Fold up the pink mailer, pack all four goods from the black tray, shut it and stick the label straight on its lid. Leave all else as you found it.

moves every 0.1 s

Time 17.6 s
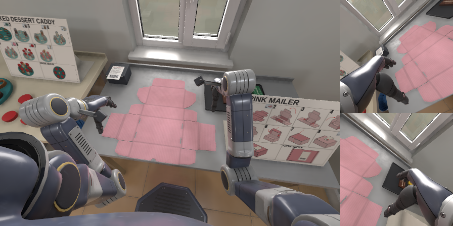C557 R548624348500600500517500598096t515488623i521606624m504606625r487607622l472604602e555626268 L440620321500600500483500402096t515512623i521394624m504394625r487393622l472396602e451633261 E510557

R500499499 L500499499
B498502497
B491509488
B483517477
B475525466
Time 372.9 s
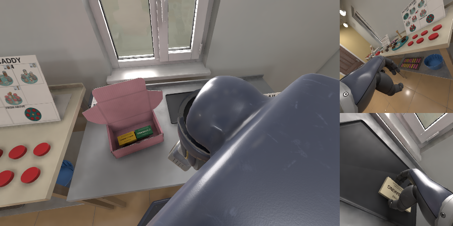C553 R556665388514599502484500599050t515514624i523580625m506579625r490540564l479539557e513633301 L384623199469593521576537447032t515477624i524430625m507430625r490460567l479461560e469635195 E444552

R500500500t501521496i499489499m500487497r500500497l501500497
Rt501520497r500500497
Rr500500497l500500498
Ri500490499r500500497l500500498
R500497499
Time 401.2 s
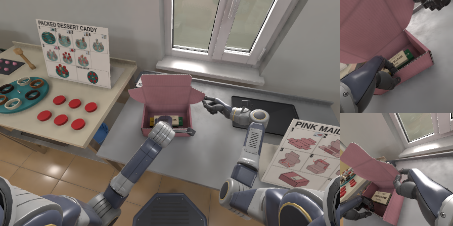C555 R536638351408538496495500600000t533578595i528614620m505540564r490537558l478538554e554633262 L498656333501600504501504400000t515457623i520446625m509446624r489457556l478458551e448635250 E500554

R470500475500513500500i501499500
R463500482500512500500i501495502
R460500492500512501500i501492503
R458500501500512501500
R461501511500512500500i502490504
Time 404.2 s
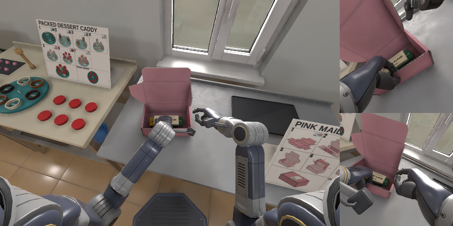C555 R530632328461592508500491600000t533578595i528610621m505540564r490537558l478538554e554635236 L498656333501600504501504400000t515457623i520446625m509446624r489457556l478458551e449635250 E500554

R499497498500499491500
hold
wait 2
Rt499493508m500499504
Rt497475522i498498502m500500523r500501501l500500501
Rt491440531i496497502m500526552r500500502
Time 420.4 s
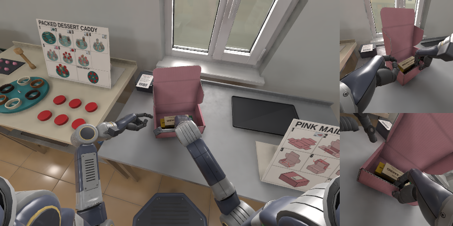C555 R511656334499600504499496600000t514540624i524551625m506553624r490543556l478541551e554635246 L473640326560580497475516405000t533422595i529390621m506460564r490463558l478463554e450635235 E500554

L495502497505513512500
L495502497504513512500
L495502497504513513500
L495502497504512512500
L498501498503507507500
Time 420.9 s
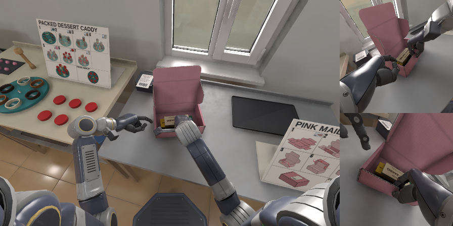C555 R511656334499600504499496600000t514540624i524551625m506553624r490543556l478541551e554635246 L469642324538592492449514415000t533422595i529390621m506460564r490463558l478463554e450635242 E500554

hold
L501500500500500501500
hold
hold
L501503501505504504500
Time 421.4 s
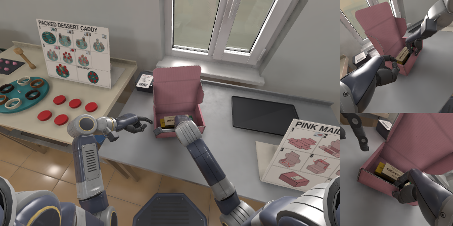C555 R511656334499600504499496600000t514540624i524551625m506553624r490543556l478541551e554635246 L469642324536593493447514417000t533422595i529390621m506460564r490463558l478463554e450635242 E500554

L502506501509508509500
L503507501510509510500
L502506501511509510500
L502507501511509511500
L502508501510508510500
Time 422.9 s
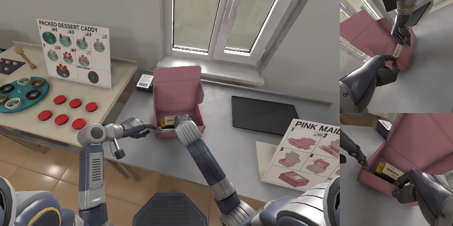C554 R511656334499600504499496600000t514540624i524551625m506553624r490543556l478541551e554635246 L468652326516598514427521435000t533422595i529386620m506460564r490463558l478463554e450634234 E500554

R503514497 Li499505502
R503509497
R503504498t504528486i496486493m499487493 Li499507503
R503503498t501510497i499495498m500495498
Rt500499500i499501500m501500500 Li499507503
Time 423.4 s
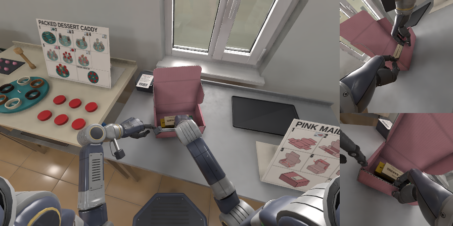C555 R511655334499600503499497600000t515540624i526551625m503553625r490543556l478541551e553635246 L469651325516598514427522435000t533422595i529388621m506460564r490463558l478463554e450634233 E500554

Rt500498500i498502500m502502500 Li499507503
Rt499497500i500503500m501503500
Rt499496499i500503499m500503499
Rt500492500i500513500m501509499r500500503l500499504 Li499507502
Ri500513500m501510500r500499504l500499503 Li499507502
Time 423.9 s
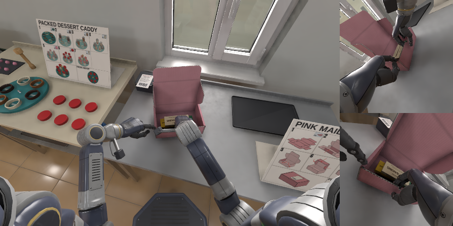C555 R511656333500600502499498600010t514534624i525558625m505560624r490543556l478541551e553635246 L468651325516598515427522435000t533422595i529389621m506460564r490463558l478463554e450634233 E500554

Rt501495501i499508500m501506501r500498507l501498505
Ri499501500m500501501r500499504l500500503 Li499507503
R500497500t500495500i499502500m500503500r500501504l500500503 Li499508503
R500478500t500489500i500509500m500509500r500500502l500500503
R500459500501500500500m500509500r500500502l501500502
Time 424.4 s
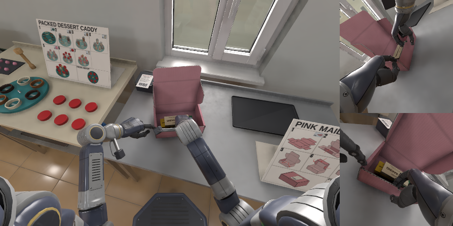C555 R511652333500600502499498600029t515525624i524569625m506569625r490542564l478540557e553635248 L469651325516598515427522435000t533422595i529389621m506460564r490463558l478463554e450634233 E500554

R500451500504499500500
R500450501508498500500r500499501l501500501
R499450504512498501500r500499501
R499451505515497501500l500499501 Li499508503
R499452505516497501500r500500501 Li499509503
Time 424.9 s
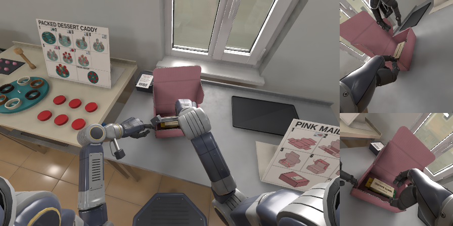C555 R511624335498598520496480598042t515519624i524575625m506575625r490540566l479539559e549634256 L469651325516598515427522435000t533422595i529389621m506460564r490463558l478463554e450634233 E500554

R498452505517496501500
R499452505517496501500
R499453507516497501500
R497458516514498501500
R496465526512498501500
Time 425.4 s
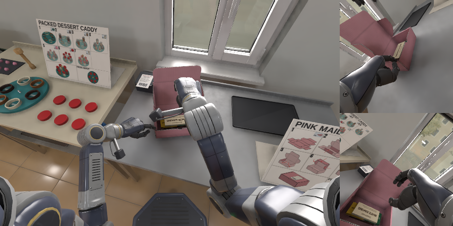C555 R509598341494587549490451587042t515519624i524575625m506575625r490540566l478539560e545631265 L469651325516598515427522435000t533422595i529390621m506460564r490463558l478463554e450634233 E500554

R495475537509499501500
R494484544506499501500 Li499509503
R494487547504500501500
R494490546504500501500t500504500i500496500m500496500 Li498510503
R494503539504500501500t500505500i500495500m500495500
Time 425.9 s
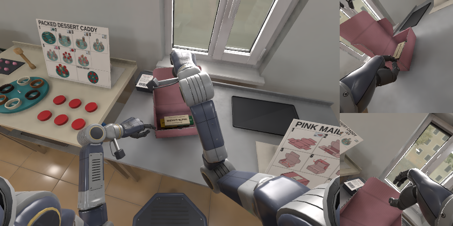C555 R505587364493581558490442580040t515519624i524575625m506574625r490540566l478539560e540625279 L469651325516598515427522435000t533422595i529390621m506460564r490463558l478463554e450634233 E500554

R496517530t500505500i500495500m500495500
R498520516502500500500t500504500i500495500m500495500
R500517505t500504500i500495500m500495500
R501515500t500504500i500495500m500496500
R501514499t500501500i500499500m500499500
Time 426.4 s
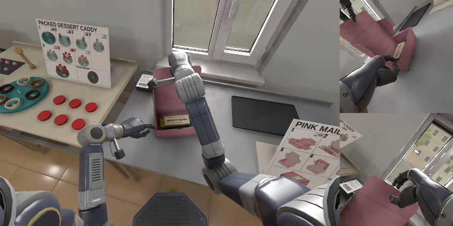C555 R504596373493579560490439579025t515526624i524566625m506566625r490540566l478539560e542626276 L469651325516598515427522435000t533422595i529390621m506460564r490463558l478463554e450634233 E500554

R500509499t500507498i499497499m500496499r500500499l501500499
Rt500502500i500499500m500499500r500499500l501500500
Rt500505499i499497499m500498499r500500499l500500499
R501500500t500500501i500499501m500498501r500500501l500500501
Rt500503500i500497500m500496500
Rt500502501i500497501m500496501 Li499510503
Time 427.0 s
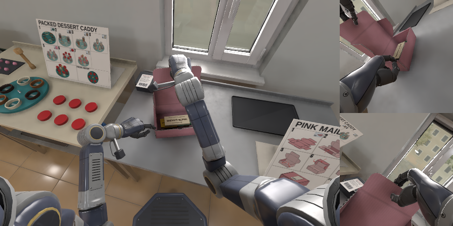C555 R504598373493579560490439579016t515531624i524563625m506562625r490540566l479539560e543627275 L469651325516598515427522435000t533422595i529390621m506460564r490463558l478463554e450634233 E500554

Rt500504500i500495500m500495500
Rt500504500i500495500m500495500
Rt500504500i500494500m500494500r500500499
Rt500504500i500498500m500495500
Rt500501499i500498499
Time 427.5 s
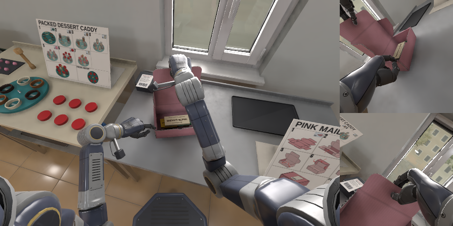C555 R504598373493579560490439579006t515535625i524558626m506554626r490540566l479539560e543627275 L469651325516598515427522435000t533422595i529390621m506460564r490463558l478463554e450634233 E500554

Rt501515494i498491496m500494496r500500499l500500498
Rt503529487i497484494m499488492r500500497
Rt505537480i496481492m498484489l501500497
Rt505535481i497484493r500500497
Rm498484490r500500497l501501497 Li498511504
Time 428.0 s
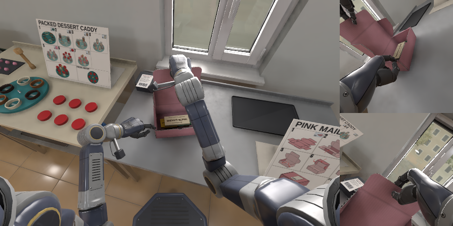C555 R504598373493580560490440579000t515539623i522553624m507552624r490540563l479539557e543627275 L469651325516598515427522435000t533422595i529390621m506460564r490463558l478463554e450634233 E500554

Rt505534482r500500497
Rr500500497l500500498
Rr500500497l500500498
hold
R500500498502500500500r500501498l500501498
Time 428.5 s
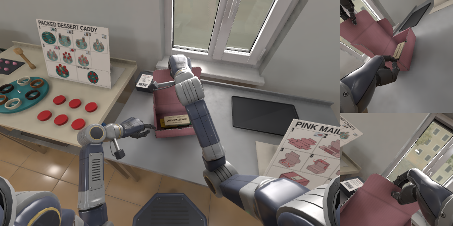C555 R504598373492580560490440579000t516538623i526552624m506552624r490540559l479540553e543627275 L469651325516598515427522435000t533422595i529390621m506460564r490463558l478463554e450634233 E500554

R502502490508500501500
R503504481515500502500 Li499511503
R503506479517500502500r499501499l500501499
R503508482517500501500
R503510485518501501500
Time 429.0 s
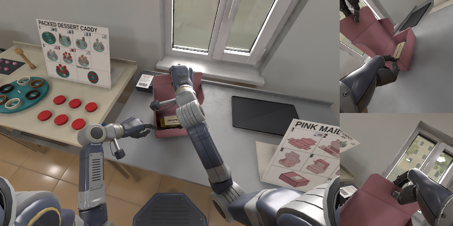C555 R505599365490563577493422563000t516539623i526553624m506552624r490541557l478541552e549634258 L469651326516598515427522435000t533422595i529390621m506460564r490463558l478463554e450634234 E500554

R503512486518501501500r500501499l500501499
R503514489515500501500
R503515493513500501500 L500508499
R502517495512500501500
R502518497512500501500 Li499512504
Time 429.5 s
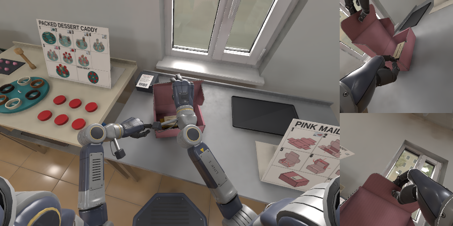C554 R506603359489538592496408538000t516541623i526553624m506553625r490542556l478542551e555635243 L469651326516598515427522435000t533422595i529390621m506460564r490463558l478463554e450634234 E500554

R502518498512500501500i494484492m498482489r500501500
R502520500512501501500
R501523502514501501500
R500525505516500501500
R499527509517499502500m498484491
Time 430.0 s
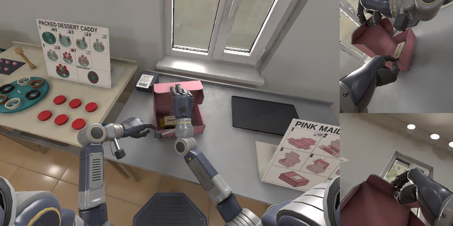C554 R506611359489512599499401512000t517540623i528551624m507552624r490543556l478542551e556635241 L469651326516598515427522435000t533422595i529390621m506460564r490463558l478463554e450634234 E500554

R499519507511499501500t502518493i495492497m499492496 Li499512504
R500505500500499499500t500501499i500501500m500500501
R501495495492500499500t500500499i501502500m500502500
R501491492490501499500t500499499i502503500m500504500
R501490493490500499500t500501500i501500500m500501500
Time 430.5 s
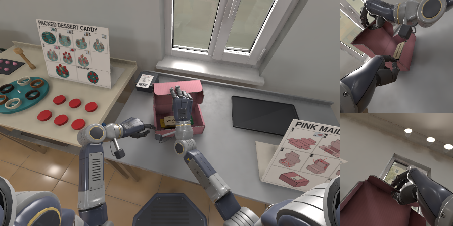C555 R506612358488511599499401511002t516538623i529554624m507555624r490543556l478542551e556635241 L469651326516598515427522435000t533422595i529390622m506460564r490463558l478463554e450634234 E500554

R501489495490500499500t500499500i500502500m500501500
R501489497491500499500t499490501i499510501m500511501r500498503l501498503
R501489497491500498500i497514501m500514501r500498506l501497504 Li499511503
R502488495491501499500i495511501l500499504
R502486491489500499500t500490500i496512500m500509500l500499502
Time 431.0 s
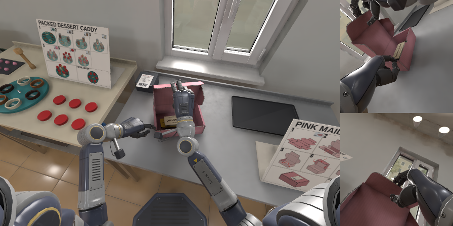C555 R506606355489529595497404528024t515529624i526568625m507568625r490541561l478540555e557635237 L469651325516598515427522435000t533422595i529390621m506460564r490463558l478463554e450634233 E500554

R502485489488500498500t500492500i498506500r500500502l500500502
R502484488488500498500r500500502
R502484489486500499500r500500502l500500502
R501483494485500499500t500495500i500503500m500504500r500500502
R499481502484500498500r500500502l500500502
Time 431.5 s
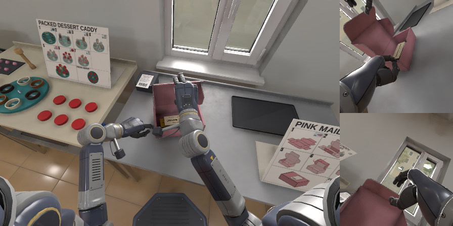C555 R507598349489551585495414551039t515520624i524574625m507574625r490541564l478540557e556635240 L469651326516598515427522435000t533422595i529390621m506460564r490463558l478463554e450634234 E500554

R498480510483500497500
R497479515482499497500r500499501l501500501
R497479520483499498500e470485561
R496480528485499498500
R496484527489499498500l500499501
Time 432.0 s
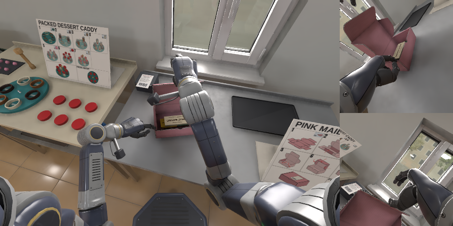C555 R505587358492576565491435575045t515517624i524577625m507577625r490540566l479540559e542629271 L469651325516598515427522435000t533422595i529390621m506460564r490463558l478463554e450634233 E500554

R500491514494500499500
Li498511503
R501500499
hold
R500502505
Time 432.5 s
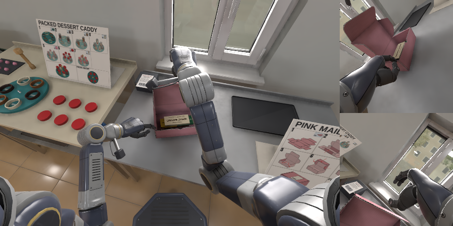C555 R505585362492579561490439578045t515517624i524577625m507577625r490540566l478539560e539625277 L469651325516598515427522435000t533422595i529390621m506460564r490463558l478463554e450634233 E500554

R499507514499500500500
R498512519497500500500
R498518517497500500500
R499522511497500500500
R501524502497500500500
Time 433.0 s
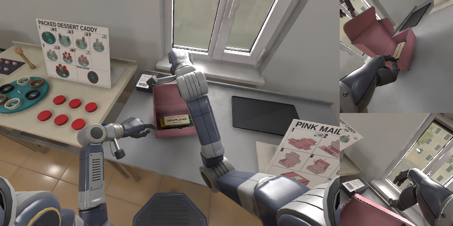C555 R504593369493582557490443581045t515517624i524577625m507577625r490540566l478539560e540625278 L469651325516598515427522435000t533422595i529390621m506460564r490463558l478463554e450634233 E500554

R502521492498500500500
R503515480498500500500
R503512473497500500500
R504512472497500499500
R504514473497500499500t500498501 Li498511504
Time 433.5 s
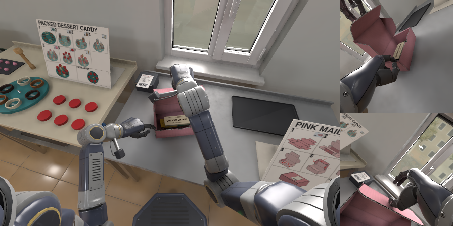C555 R506602359493585553489447584044t515518624i524577625m507577625r490540566l478539560e543630268 L469651325516598515427522435000t533422595i529390621m506460564r490463558l478463554e450634233 E500554

R503516474497500500500
R503518475497500500500t499496501
R503520476497500499500
R503522478497500499500t499496500
R503523480497500500500t499495500
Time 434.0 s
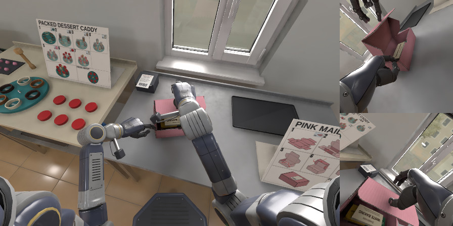C555 R507612345494587548489451587044t515518625i524577625m507577625r490540566l478539560e549634254 L469651325516598515427522435000t533422595i529390622m506460564r490463558l478463554e450634234 E500554

R502523484498500500500
R501522490
R501521495
R501522498501500500500
R500521502504500500500
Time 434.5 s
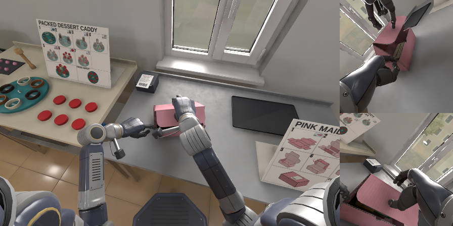C555 R508624340494588547489452587048t515514625i524577625m507577625r490540566l478539560e556635242 L469651326516598515427522435000t533422595i528390622m506460564r490463558l478463554e450634234 E500554

R500520507507500501500 Li499511503
R500521508509500501500t500501500
R501522504512501501500t501503500
R501522499513500502500t501504500
R501522495513500502500t500505500
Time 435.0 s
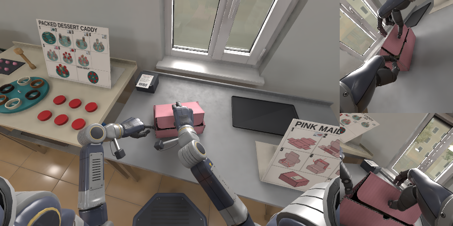C554 R508635341492578562491437577049t515513624i524577625m507577625r490540566l478539560e562633230 L469651326516598515427522435000t533422595i528390621m506460564r490463558l478463554e450634234 E500554

R501518495510500501500
R500510498t500505500
R500503502t501504500
R500500503501500500500
hold
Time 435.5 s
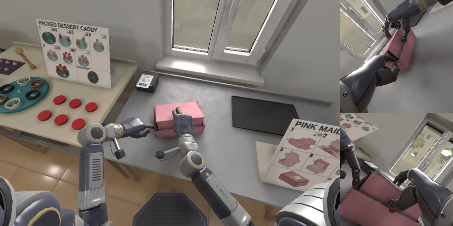C554 R508639339491572569491431572046t514516624i524577625m507577625r490540566l478539560e564632225 L469651326516598515427522435000t533422595i528390621m506460564r490463558l478463554e450634234 E500554

Rt502504500
R501501502497500500500
R502502497490501499500 Li500511503
R501503494486501499500 L499504499
R500504496488500499500 L500495499
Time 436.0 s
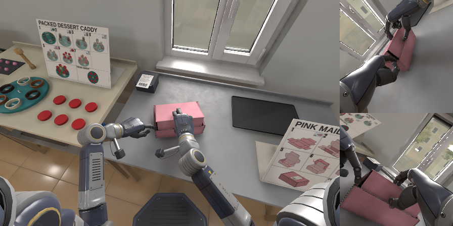C555 R508640337492580559491441580044t516519624i524577625m507578625r490540566l478539560e563632226 L469651325516598514427521435000t533422595i529391621m506460564r490463558l478463554e450634234 E500554

R500505497491499499500t499498500 L497488499498500503500i500511503
R500506497492499499500 L491484499500499500500i500506502
R500506497492500499500m499499500 L485484500503499497500i500495499
R500507496492500499500i499500500 L481487501504500496500i500491498
R500509496492500499500t500499500 L480488501504500496500i500491497
